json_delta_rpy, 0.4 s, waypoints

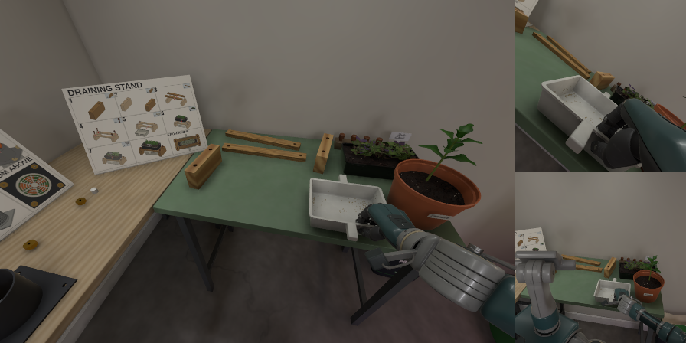R 517 -32 41, 30 24 -92, 80 47 38, 0, tips 15 40 124, 21 53 126, 4 51 123, -12 48 122, -27 49 108. Base. Head 31 40. Camera 125 41 481, 65 40 -65, 52 -85 0

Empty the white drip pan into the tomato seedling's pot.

{"arm": {"position": {"x": -0.5, "y": 0.2, "z": -3.5}, "rotation": {"roll": 0.1, "pitch": -0.2, "yaw": 0.0}, "thumb": {"thumb_x": 0.1, "thumb_y": 32.6, "thumb_z": -17.7}, "index": {"index_x": -2.6, "index_y": -24.7, "index_z": -13.7}, "middle": {"middle_x": 0.4, "middle_y": -8.2, "middle_z": -4.7}, "ring": {"ring_x": 0.3, "ring_y": -4.3, "ring_z": -2.3}, "little": {"little_x": 0.5, "little_y": -0.1, "little_z": 0.5}}, "base": {"forward": 0.6, "left": -0.8, "turn_left": 0.0}}
